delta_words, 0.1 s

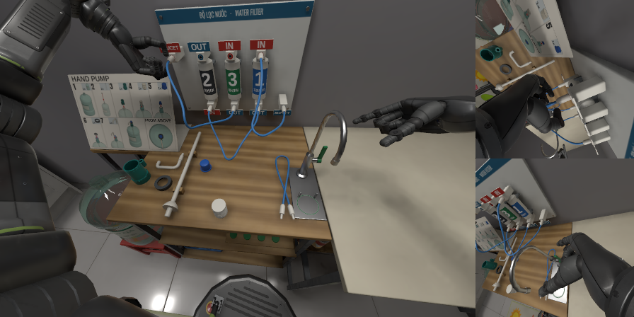R 280 237 277, -85 52 -3, 14 28 95, 72, tips 15 -12 123, 15 106 124, 6 44 74, -10 40 66, -21 39 60. L -211 159 529, 93 32 17, 32 -95 1, 16, tips 17 -25 107, 17 -68 108, 6 -44 74, -10 -40 66, -21 -39 59. Base. Head 18 39. Camera 482, -4 75 66, 100 5 0

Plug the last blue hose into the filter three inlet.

R away 1 tipaway 0 close 1t500500500i500500500m500500500r500500500l500500500 L left 12 up 4 near 11 tipaway 2 cw 8 tipleft 1 close 1t500499500i500501500m500500500r500500501l501500499 B500500500
